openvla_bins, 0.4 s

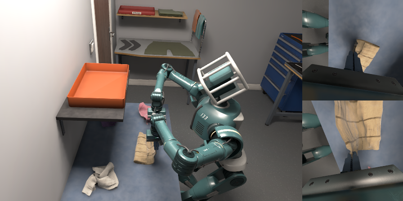R 33 160 1407, -1 87 50, -100 0 -1, 3. L 29 262 1228, -2 79 62, -100 0 -3, 2. Base. Camera 1028, 6 -83 -56

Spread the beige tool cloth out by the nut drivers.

87 122 124 128 134 116 0 84 123 122 126 137 117 0 128 128 128
